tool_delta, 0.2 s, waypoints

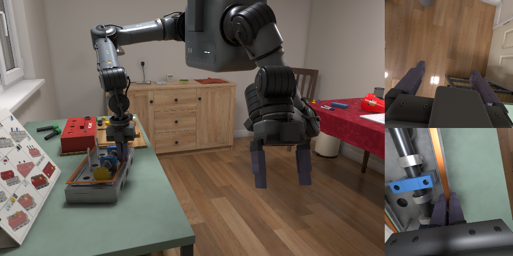R -249 431 982, 3 100 0, 100 -3 3, 9. L 187 284 533, 5 90 -44, -95 -9 -29, 94. Base. Camera 511, 0 31 95, 100 -1 0

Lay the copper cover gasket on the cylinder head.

R501499505495500501491 L499500500 B500500500
